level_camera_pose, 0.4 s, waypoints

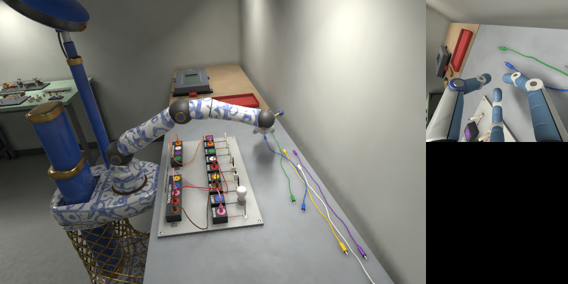R 201 595 1089, 12 58 81, 0 81 -58, 24, tips 0 -20 147, 18 10 147, -17 11 146. Base. Camera 702, -4 52 85, 100 7 0
R550649522512558581500581442024t500500500i500500500m500500500 B500500500

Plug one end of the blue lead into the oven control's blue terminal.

R555663531521555581486583446024i500501500
